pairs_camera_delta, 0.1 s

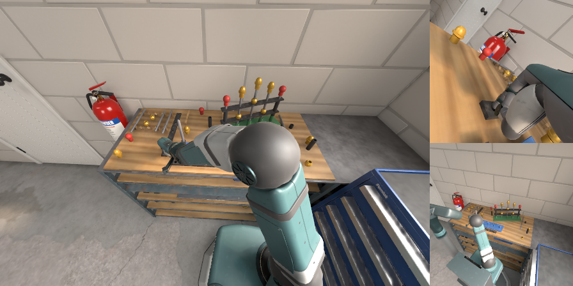R -247 40 713, -29 37 88, -63 -77 11, 0, tips 21 44 80, 17 51 125, 6 44 75. Base. Head 13 49. Camera 594, 0 -66 -75

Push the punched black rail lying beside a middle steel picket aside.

position x=+1 y=-1 z=-1 rotation rx=+0.1 ry=+0.0 rz=+0.0 thumb thumb_x=+0 thumb_y=+1 thumb_z=+0 index index_x=+0 index_y=-3 index_z=-1 middle middle_x=+0 middle_y=+0 middle_z=+0
